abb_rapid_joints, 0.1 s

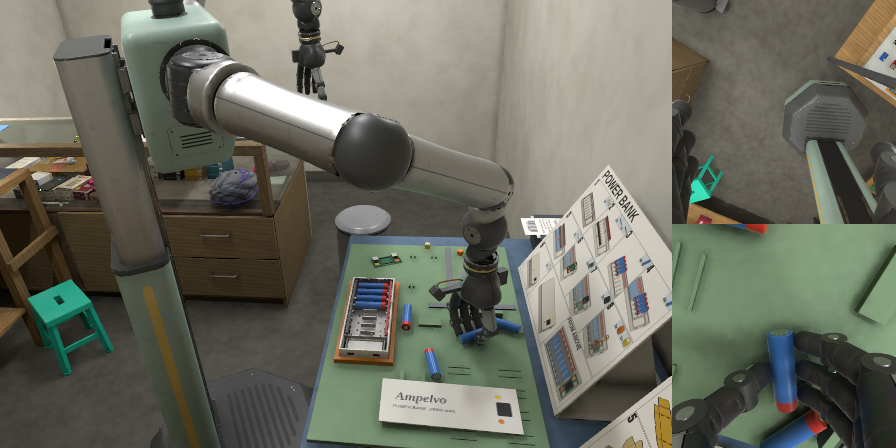R joints 83 66 -112 90 -62 -2 23, 468 -463 26, -1 0 -100, -2 100 0, 17, tips 0 -18 145, 23 16 147, 0 16 147, -23 16 147. L joints -27 133 30 130 -61 25 -113, 414 298 302, 0 0 -100, 0 -100 0, 126, tips 0 76 145, 23 -74 147, 0 -74 147, -23 -74 147. Torso joints 790. Base. Camera 0 -1123 735, 26 83 -50, 94 -34 -7
T_ROB_R: MoveAbsJ [83.1,66.2,-112.1,89.9,-62.0,-2.4,22.6], vmax, fine, tool0;
T_ROB_R: g_MoveTo 16.5;
T_ROB_R: Set_thumb [0.0,-18.1,144.9];
T_ROB_R: Set_index [23.0,16.1,146.6];
T_ROB_R: Set_middle [0.0,16.1,146.6];
T_ROB_R: Set_ring [-23.0,16.3,146.7];
T_ROB_L: MoveAbsJ [-26.8,132.8,30.3,129.5,-61.4,25.4,-112.6], vmax, fine, tool0;
T_ROB_L: g_MoveTo 126.1;
T_ROB_L: Set_thumb [0.0,75.7,144.9];
T_ROB_L: Set_index [23.0,-74.1,146.5];
T_ROB_L: Set_middle [0.0,-74.1,146.5];
T_ROB_L: Set_ring [-23.0,-74.1,146.5];
Set_torso [790.4];
Set_base [0.0,0.0,0.0];

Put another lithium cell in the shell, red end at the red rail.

T_ROB_R: MoveAbsJ [83.2,66.2,-112.0,90.1,-62.2,-2.5,22.7], vmax, fine, tool0;
T_ROB_R: g_MoveTo 0.4;
T_ROB_R: Set_thumb [0.0,-16.1,145.0];
T_ROB_R: Set_index [23.0,15.1,146.5];
T_ROB_R: Set_middle [0.0,15.1,146.6];
T_ROB_R: Set_ring [-23.0,15.3,146.7];
Set_base [0.0,0.1,0.0];
